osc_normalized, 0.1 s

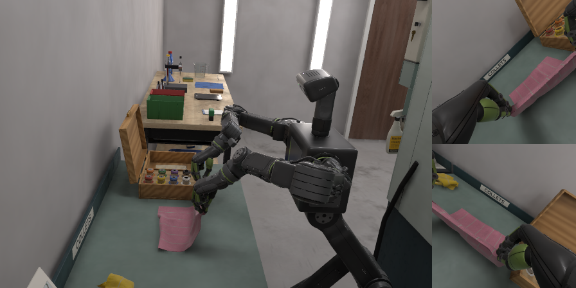R 431 -65 136, 4 19 -98, 99 13 7, 0, tips 15 39 125, 23 46 124, 7 50 125, -10 43 56, -22 42 51. L 427 182 159, 8 0 -100, -98 16 -8, 0, tips 14 -41 126, 23 -44 124, 7 -53 128, -11 -43 56, -22 -41 51. Base. Camera 484 1286 792, -7 -93 -35, -100 5 7

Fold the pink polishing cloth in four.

[-0.007, 0.001, -0.054, -0.008, 0.002, -0.003, 1.00, 0.000, 0.000, 0.000, 0.000, 0.000, 0.000, 0.000, 0.000, 0.000, 0.000, 0.000, 0.000, 0.000, 0.000, 0.000, 0.000, 0.000, -0.058, 0.000, 0.000, 0.000, 1.00, 0.000, 0.000, 0.000, 0.000, 0.000, 0.000, 0.000, 0.000, 0.000, 0.000, 0.000, 0.000, 0.000, 0.000, 0.000, 0.000, 0.000, 0.000]
